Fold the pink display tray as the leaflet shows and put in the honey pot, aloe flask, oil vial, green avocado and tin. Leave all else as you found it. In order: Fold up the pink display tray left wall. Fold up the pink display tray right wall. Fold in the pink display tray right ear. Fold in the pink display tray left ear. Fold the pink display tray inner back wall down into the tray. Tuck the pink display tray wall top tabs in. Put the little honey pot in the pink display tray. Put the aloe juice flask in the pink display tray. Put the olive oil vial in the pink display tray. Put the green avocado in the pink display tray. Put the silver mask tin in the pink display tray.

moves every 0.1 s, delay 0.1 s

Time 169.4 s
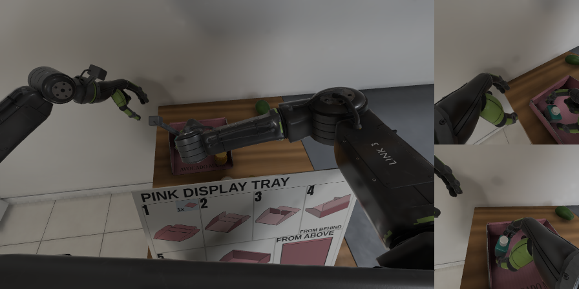C556 R478627343455587518537500593052t515513624i524580625m507580625r490540566l479539560e565566311 L445610359545589497494500400056t515489624i524418625m506417625r490459566l479461560e385578270 E502556

R510458500501499499500t500494500i500506500m500506500e511473504
R511470503503494497500t500488500i500512500m500512500e513478502
R513486505505488494500e518484500
R517496506506485493500e519486499
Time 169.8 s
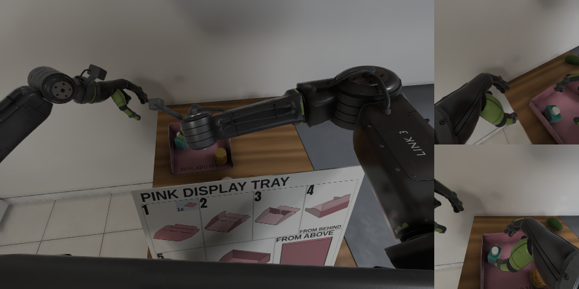C556 R483615344457589518528494596072t515503624i524591625m507591625r490540566l479539560e571556312 L445610359545589497494500400056t515489624i524418625m506417625r490459566l479461560e385578270 E502556

R519498507507484493500e524489497 L503499498500501500500
R521499507507484493500e523489496 L511499494500504500500
R521498507507484493500e523489495 L521499489501507500500
R521501506506485492500e522492495 L533504482500512500500
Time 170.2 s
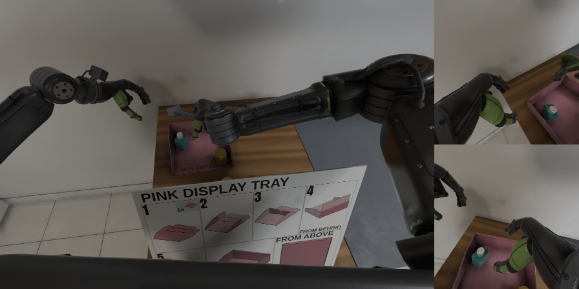C556 R490615347462591518505483598076t515501624i524592625m507592625r490540566l479539560e579552311 L448610358545589496490500400056t515489624i524418625m506417625r490459566l479461560e385578270 E502556

R520498507507485493500e521489494 L540501479500515500500
R520500507507485493500 L545503477500517500500
R521499508506484493500 L547503476500517500500
R521500508506484493500 L547503475500517500500
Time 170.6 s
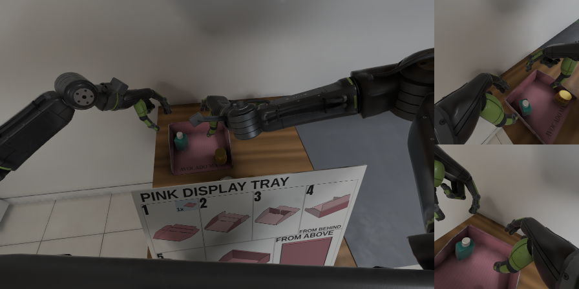C556 R500616351469593519477473593076t515501624i524592625m507592625r490540566l479539560e591547308 L468612347542589484465500406056t515489624i524418625m506417625r490459566l479461560e390583275 E502556

R521499507507485493500 L546502476500517500500
R520499506507485493500 L546502476500517500500
R520499507507485493500e512488493 L547503475500517499500
R520500507507485493500 L547503475500518499500
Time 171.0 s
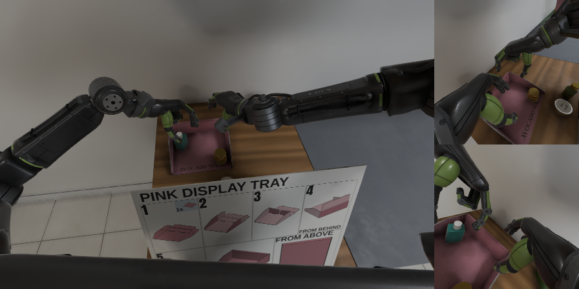C556 R508616355475594523453467582076t515501624i524592625m507592625r490540566l479539560e597542304 L488614336537589473442500419056t515489624i524418625m506417625r490459566l479461560e398589283 E502556

R520499507506484493500 L547503476500518500500
R520499507506484493500 L547503476500517500500
R521499507507485493500 L546503475500517499500
R521500507507485493500 L546503476500517499500
